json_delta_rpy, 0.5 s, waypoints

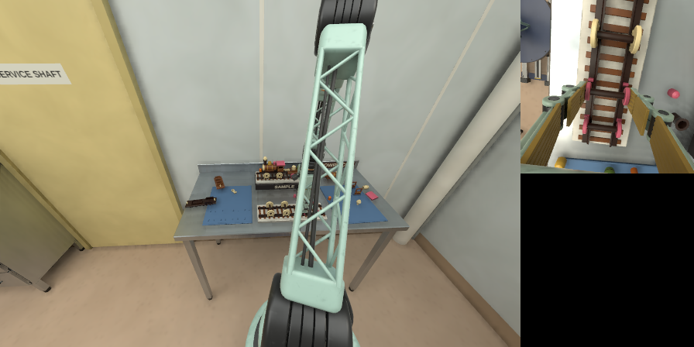R 255 -596 975, 0 0 -100, 62 -78 0, 74. Base. Camera 31 139 1691, 48 -67 -57, -81 -58 0

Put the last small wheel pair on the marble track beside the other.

{"arm": {"position": {"x": 0.2, "y": -0.6, "z": -16.5}, "grip": 0.40}, "base": {"forward": 0.1, "left": 0.1, "turn_left": 0.0}}
